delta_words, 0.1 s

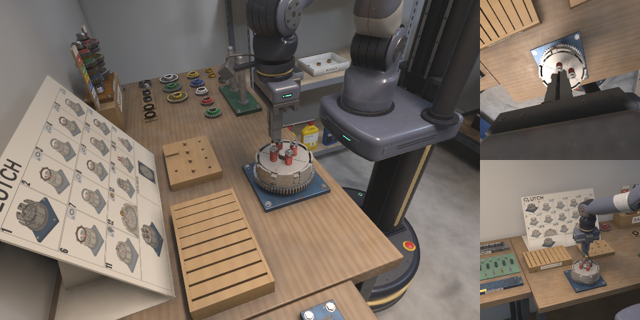R 45 324 486, 0 100 0, -28 0 96, 4. Base. Camera 1344, -5 63 78, 100 8 0

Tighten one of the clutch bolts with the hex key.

R down 2 ccw 30 close 4 B500500500
